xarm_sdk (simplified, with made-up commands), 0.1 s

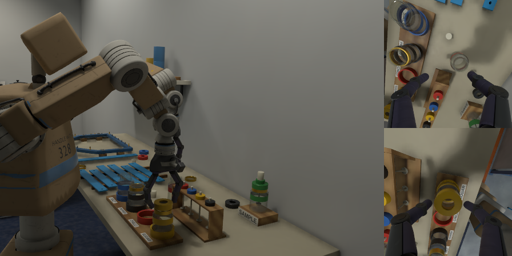R 383 -62 119, 0 0 -100, -86 -51 0, 64, tips 0 -41 146, 0 40 146. L 419 205 162, 0 0 -100, 71 71 0, 78, tips 0 48 146, 0 -47 146. Base. Camera 324 -1067 527, 13 97 -18, 99 -13 4
right.set_servo_cartesian([382.5, -61.7, 118.6, 179.8, -0.1, -59.0])
right.set_gripper_position(431)
right.move_thumb(0.0, -40.6, 146.2)
right.move_index(0.0, 39.9, 146.2)
left.set_servo_cartesian([418.6, 205.0, 162.1, 179.8, 0.1, 134.9])
left.set_gripper_position(528)
left.move_thumb(0.0, 47.9, 145.9)
left.move_index(0.0, -47.1, 146.2)
base.move(0.0, 0.0, 0.0)

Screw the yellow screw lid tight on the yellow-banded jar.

right.set_servo_cartesian([382.7, -61.6, 119.4, 179.7, -0.1, -29.0])
right.set_gripper_position(435)
right.move_index(0.0, 40.2, 146.3)
left.set_servo_cartesian([418.3, 205.1, 161.8, 179.9, 0.1, 134.9])
left.set_gripper_position(531)
left.move_index(0.0, -47.4, 146.2)
